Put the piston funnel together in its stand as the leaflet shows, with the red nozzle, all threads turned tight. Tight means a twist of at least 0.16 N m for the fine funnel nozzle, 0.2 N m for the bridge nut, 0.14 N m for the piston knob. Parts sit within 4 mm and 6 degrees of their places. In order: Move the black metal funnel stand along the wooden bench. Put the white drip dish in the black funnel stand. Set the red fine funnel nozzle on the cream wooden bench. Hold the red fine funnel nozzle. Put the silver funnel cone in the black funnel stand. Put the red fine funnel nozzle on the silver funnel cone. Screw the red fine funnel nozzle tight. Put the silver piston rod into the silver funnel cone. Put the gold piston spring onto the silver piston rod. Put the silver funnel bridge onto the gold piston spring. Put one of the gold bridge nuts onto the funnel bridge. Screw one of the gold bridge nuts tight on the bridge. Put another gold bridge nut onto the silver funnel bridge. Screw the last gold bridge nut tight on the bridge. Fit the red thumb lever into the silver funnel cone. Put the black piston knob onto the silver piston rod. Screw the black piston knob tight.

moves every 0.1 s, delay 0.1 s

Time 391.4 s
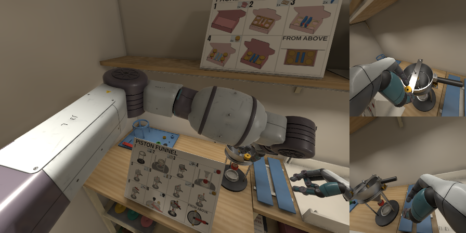C532 R622632331432565535545500589010t521537653i523580654m508554593e669541192 L575608349522597514547502412013t523466654i523418654m509446592e466539342

Lt499498499m499500501
L499500500t499499500i500504501
Lt499500500
Li500505500
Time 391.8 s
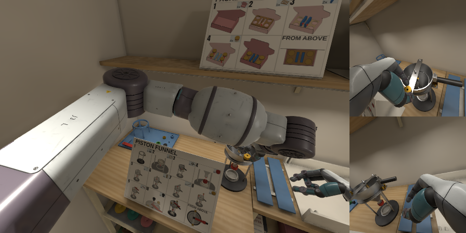C532 R622632331432565535545500589010t521537653i523580654m508554593e669541192 L575608348522597514547502412012t522465653i523420655m508446593e466539342

Li501506500
L500500500500502500500i501507500
L499500500500509500500t500497499i501503499
L499500501500518500500t500493498i501506497m500500498e478494502
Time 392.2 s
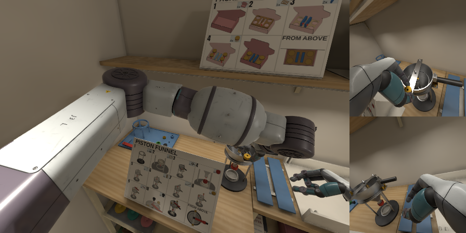C532 R622632331432565535545500589010t521537653i523580654m508554593e669541192 L575608349522597513545502411011t522466654i524424656m508446593e466539342

L499500501499527500500t500489498i501508497m501501496
L499500501500532500500i501508497e461494503
L498500502500533499500t499490498m500500496
L498499503500534499500m500500496e458498501
